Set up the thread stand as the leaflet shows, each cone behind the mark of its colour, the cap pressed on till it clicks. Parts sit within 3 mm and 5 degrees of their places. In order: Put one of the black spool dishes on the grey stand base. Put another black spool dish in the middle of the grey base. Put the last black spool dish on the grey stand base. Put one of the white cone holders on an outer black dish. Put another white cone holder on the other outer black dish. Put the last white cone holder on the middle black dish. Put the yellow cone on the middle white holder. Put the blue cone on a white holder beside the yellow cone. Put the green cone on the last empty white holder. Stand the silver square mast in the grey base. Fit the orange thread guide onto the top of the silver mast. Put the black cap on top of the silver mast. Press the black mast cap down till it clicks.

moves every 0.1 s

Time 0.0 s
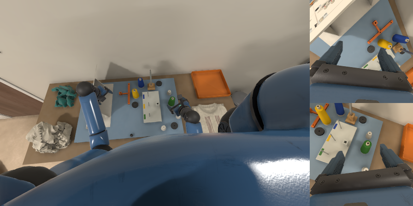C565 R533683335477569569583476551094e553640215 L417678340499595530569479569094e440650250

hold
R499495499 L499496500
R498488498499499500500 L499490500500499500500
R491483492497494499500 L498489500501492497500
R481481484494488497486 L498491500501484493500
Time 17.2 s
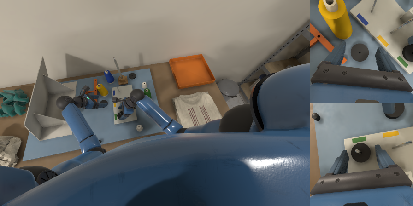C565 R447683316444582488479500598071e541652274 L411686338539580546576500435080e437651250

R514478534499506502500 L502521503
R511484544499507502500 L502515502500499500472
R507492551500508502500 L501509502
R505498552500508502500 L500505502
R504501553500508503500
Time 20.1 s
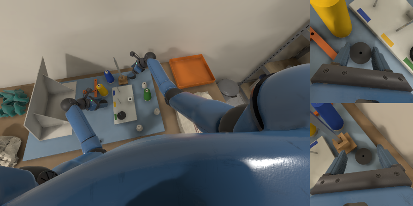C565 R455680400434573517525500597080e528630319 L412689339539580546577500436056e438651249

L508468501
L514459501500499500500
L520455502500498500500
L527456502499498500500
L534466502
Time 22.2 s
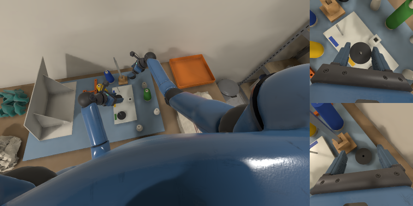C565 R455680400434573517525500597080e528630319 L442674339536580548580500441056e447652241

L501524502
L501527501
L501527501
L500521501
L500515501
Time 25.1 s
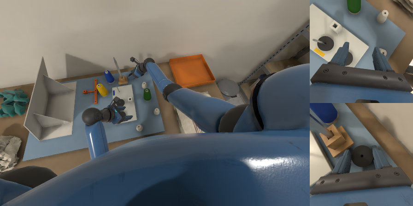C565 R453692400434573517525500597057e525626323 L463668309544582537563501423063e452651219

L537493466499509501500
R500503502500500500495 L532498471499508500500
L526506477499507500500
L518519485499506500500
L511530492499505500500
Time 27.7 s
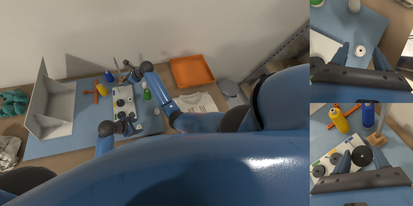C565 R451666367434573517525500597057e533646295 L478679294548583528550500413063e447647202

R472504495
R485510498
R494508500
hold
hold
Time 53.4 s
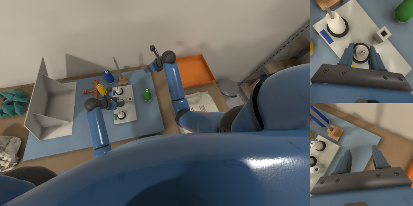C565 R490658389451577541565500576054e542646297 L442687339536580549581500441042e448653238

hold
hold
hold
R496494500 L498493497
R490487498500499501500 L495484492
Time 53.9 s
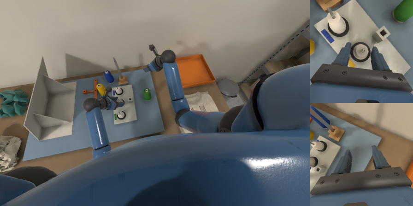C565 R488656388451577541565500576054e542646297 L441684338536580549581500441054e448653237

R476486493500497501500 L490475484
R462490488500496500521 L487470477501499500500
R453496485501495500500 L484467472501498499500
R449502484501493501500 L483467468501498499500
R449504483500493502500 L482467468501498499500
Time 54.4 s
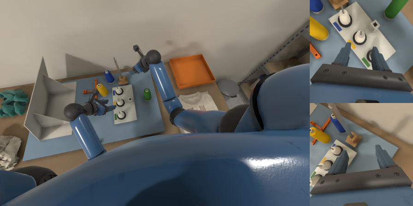C565 R465652380447576537557500582075e535644299 L433666323535578552583500444054e450653232

R449504483500493502500 L483469469501498499500
R449505483501492501500 L485475472
R449505483501492501500 L488483477500499499500
R449505483500492501500 L492495485
R449505484500492501500 L496506493500500500500
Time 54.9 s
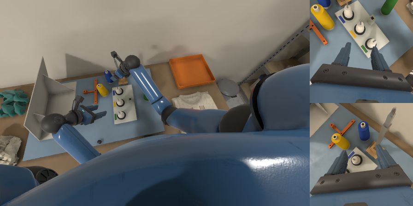C565 R436654370441575529544500590075e524641299 L426657310535577554584500445054e453653229

R449505483501493502500 L499507498
R450506483501493502500
R453508484500494501500
R457511486500495501500
R470515490500496501500 L501501502
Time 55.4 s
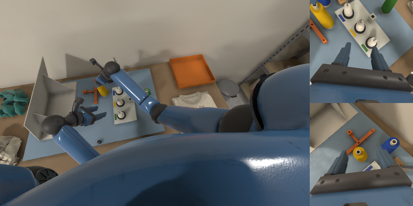C565 R410658360436573523534500594075e511635300 L426658309535577554584500445054e454652228

R484516495500497501500
R494511499
hold
hold
hold
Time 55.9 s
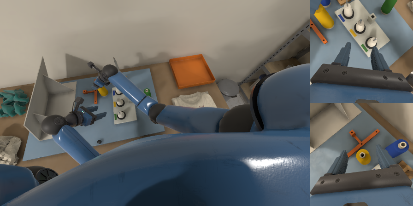C565 R407661359435573522532500595075e509634299 L426658309535577554584500445054e454652228

R500510502
R499519502
R498528502
R499533502500499499500
R499529502
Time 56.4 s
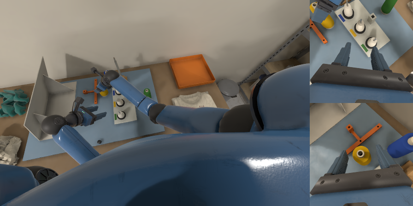C565 R406672359436573522531500595075e509634299 L426658309535577554584500445054e454652228

R499520502500500500468
R500512501
R501506501
hold
hold
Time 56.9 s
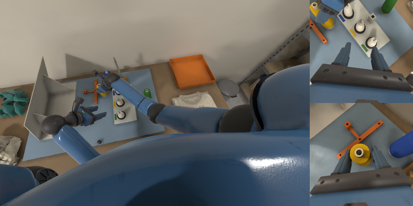C565 R406678359436573522531500595049e508633299 L426658309535577554584500445054e454652228

hold
hold
R501494501
R502485500500500500493
R508476497500500501504
R515472492499499501500
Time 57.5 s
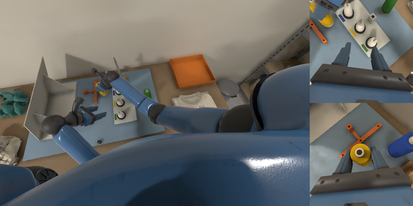C565 R406673359436573522531500595049e510635298 L426658309535577554584500445054e454652228

R524472486499498500500
R532476481500498500500
R535479479500498500500
R536479478499498500500
R536480478499497500500
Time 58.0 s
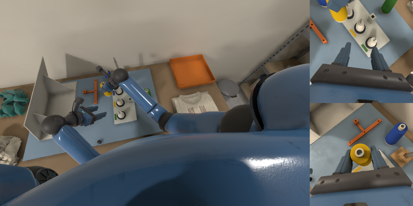C565 R424657348435573519528500596049e521643291 L426658309535577554584500445054e454652228

R535482479
R530488482500498500500
R524495486
R516504492
R509511496499499500500
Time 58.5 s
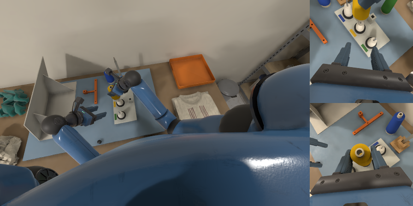C565 R438651339434573518526500597049e531648284 L426658309535577554584500445054e454652228

hold
R501504501
hold
hold
R500505502501500500500
R500510502
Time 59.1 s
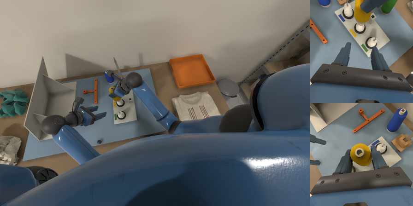C565 R439654338434573517525500597049e532649283 L426658309535577554584500445054e454652228

R500515502
R501519501
R501521501
R501522501
R501521502
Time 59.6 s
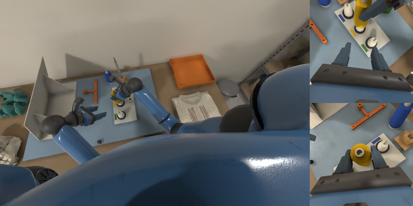C565 R438664338434573517525500597049e535650280 L426658309535577554584500445054e454652228

R501520502
R501517501
R501513501
R501510501
R501507501
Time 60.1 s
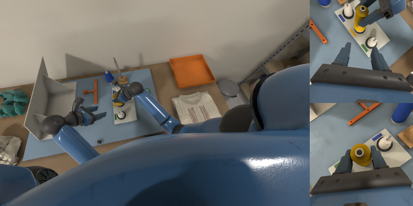C565 R438672338434573517525500597049e537650278 L426658309535577554584500445054e454652228

hold
hold
R501502502500500500513
hold
hold
hold
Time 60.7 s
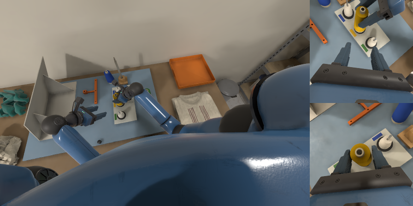C565 R438672338434573518525499597061e537650278 L426658309535577554584500445054e454652228

R500502501
hold
hold
hold
R505493501 L500494506500499500500
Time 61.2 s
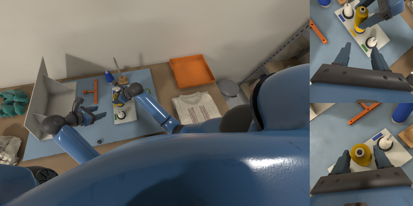C565 R439672338434573518525499597062e537650278 L426658309535577554584500446054e454652228

R511484500 L500486512501499500500
R519476500499500499500 L498486524500499500500
R526472501499500498513 L496490537499499500521
R534476506499500497500 L495496546499498500500
R541484511499500497500 L494501551500497500500
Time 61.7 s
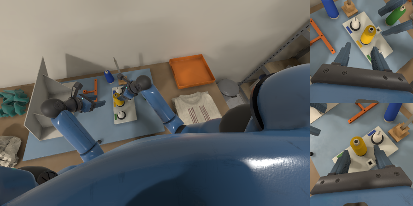C565 R450659338436575517525499597064e540651278 L424652324533577554585500447055e444652241

R546492515499500497500 L494504553500497500500
R549498517498500497500 L494505553500497500500
R550500518498500497500 L494505552500497500500
R549501518499500497500 L494505552501496500500
R545505516499500497500 L493506552501496500500
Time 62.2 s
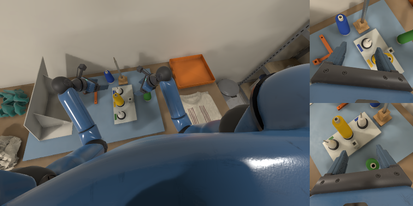C565 R478656347440578516525500597075e545651278 L420654355531577556588500453075e436648260

R539509514499500497500 L493506552500497500500
R526513510 L493506552500497500500
R513516506 L493507552500497501500
R506512504 L494509549500497501500
R502505502 L494512543501497500500
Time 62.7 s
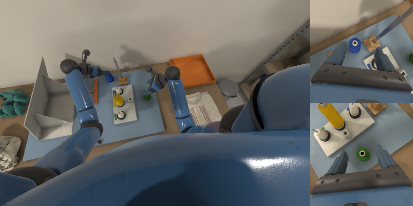C565 R488661350441580515525500597075e548652276 L416656380528577557590500457075e431639279

L496516530
L497517517
L498512508500499501500
hold
L501502501500499500500
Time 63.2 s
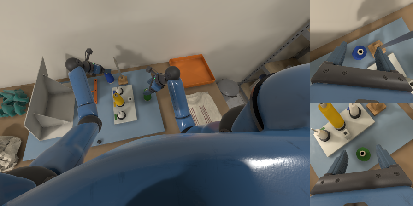C565 R488661350442580515525500597075e548652277 L415662389527577558591500458075e430635284

hold
hold
L501510503
L501519504
L502528503
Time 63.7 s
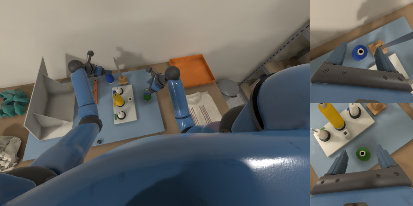C565 R488661350442580515525500597075e548652277 L415665389527577558591500459075e430636284

L502533503
L501529503
L501521503500500500468
L501512502
L501506502
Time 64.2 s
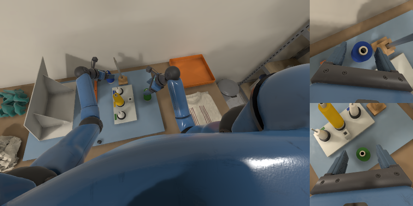C565 R488661350442580515525500597075e548652276 L416678390527577558591500459075e430636283

hold
hold
hold
hold
L500493501
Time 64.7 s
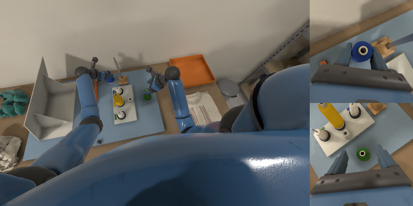C565 R488661350442580515525500597075e548652276 L416678390527577558591500459049e430636283

L502482499500501500493
L506470494500501500504
L511463487500501500500
L518463479500502500500
L524467472500503500500
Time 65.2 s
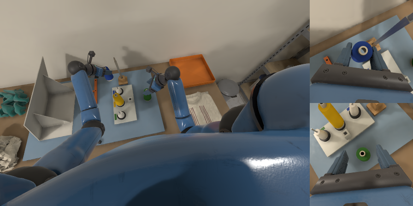C565 R488661350442580515525500597075e548652276 L420661384527576558590500457049e432639279

L528476466500503500500
L530485463500503500500
L528490466499503500500
L523493472
L516501482500502500500
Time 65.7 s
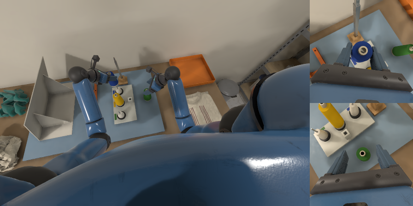C565 R488661350442580515525500597075e548652277 L434651365529577557588501453049e439646267

L510509491
L504508498
hold
hold
hold
L502506501499500499500
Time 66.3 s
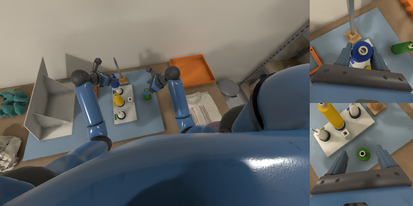C565 R488661350442580515525500597075e548652276 L437653362530576557588501452049e440647264

L503511501
L502516502
L501519502
L501521501
L500522501
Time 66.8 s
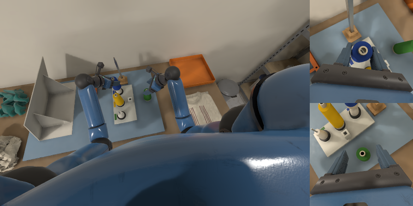C565 R488661350442580515525500597075e548652276 L437662362531577556588500452049e441648261

L500521501
L501520501500499500500
L501517501
L501513501
L500510501
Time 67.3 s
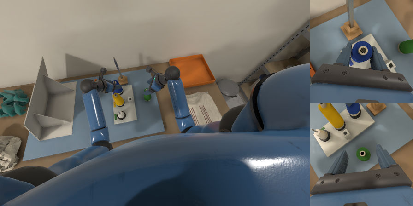C565 R488661350442580515525500597075e548652276 L437671362531576557588500453049e442649258

L500507501
L501504502
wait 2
L501503501499500500513
R501502502
hold
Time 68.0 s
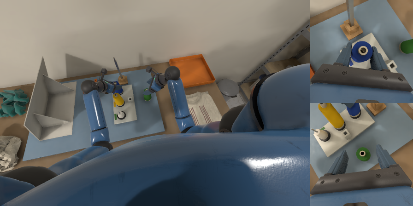C565 R488661350442580515525500597075e548652277 L437672362531577556588500453049e442649258

hold
hold
hold
L500501502
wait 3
R500510502 L499494498500502500500
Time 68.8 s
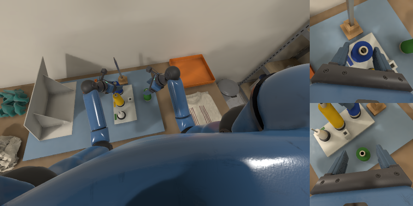C565 R488661350442580515525500597075e548652277 L437673362531577556588499453062e442649258

R498520502 L498487495500506501500
R498529502499500499500 L496484492499516502500
R498534502 L494484490498526502500
R499530502 L489485490497534503500
R500522502500500500468 L484487491497538504482
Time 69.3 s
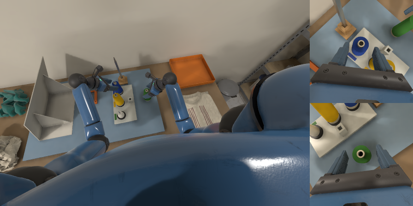C565 R486674351442580514525500597075e549652273 L434665358543579544570501429062e436646267

R500513502 L479492495504536509500
R500507502 L475499499513533513500
R501503501 L474504501515532517500
L474507503514532521500
L476509504512533523500
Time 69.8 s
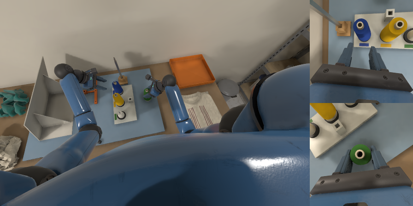C565 R486678351442580515525500597049e550652272 L420663356543587525502527404044e429640276

L477509504509534523500
R501501502500500500493 L478508503505535523500
R501501502500500500504 L479508503502535523500
L480507502500536522500
L480507501497537520500
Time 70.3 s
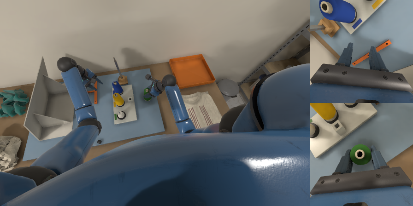C565 R486678351442580515525500597049e550652272 L409666356519597514438523425044e429637282

L480507501493538518500
L480507502491538516500
L480506502489538512500
L479506502487539509500
L478506502486539506500
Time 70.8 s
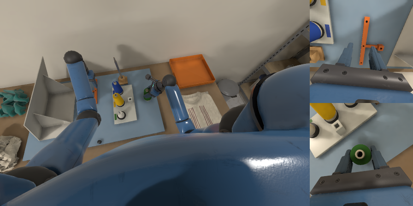C565 R486678351442580515525500597049e550652272 L396669356492599492401491494044e429630290

L478507502485539503500
L478507502484539499500
L477508503485539496500
L475509506493540496500
L475511508500541497500
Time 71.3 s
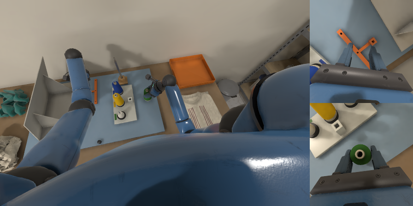C565 R486678351442580515525500597049e550652272 L382673357482596479424500565044e424622297

L477514507503540497500
L480515507503537496500
L486516506502530497500
L493515505501521498500
L498510503500510499500
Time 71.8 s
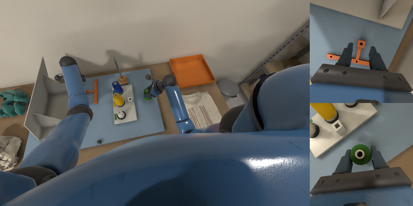C565 R486678351442580515525500597049e550652272 L373680360479598495476500597044e422626293

L501504501500503500500
L501501501
hold
hold
hold
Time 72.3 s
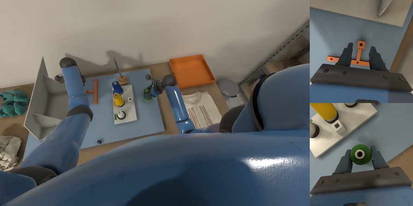C565 R486678351442580515525500597049e550652272 L373681360479598496478500598044e421626292

R500494501
R499485500
R493478494500498500500
R485474487500495500500
R475475480500493500500
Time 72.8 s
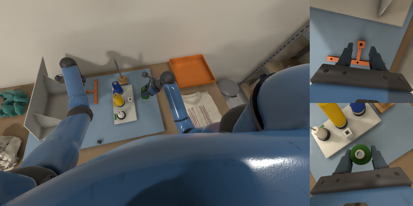C565 R481667346442580513521500598049e548652274 L373681360479598496478500598044e421626292

R469479475500491501500
R466483472499490501500
R466484470499489500500
R466484471500489500500
R466485471500489501500
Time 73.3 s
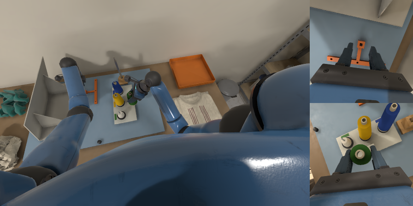C565 R462657330441581501501499600049e543651277 L373681360479598496478500598044e421626292

R465485471499489501500
R466485472499490500500
R470490475500492500500
R475496479500494501500
R484504486499496501500
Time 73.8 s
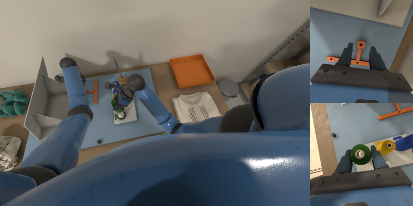C565 R446651315441580492486500599049e534650280 L373681360479598496478500598044e422626292

R492510494499497500500
R498508499500498500500
hold
hold
hold
R500506501
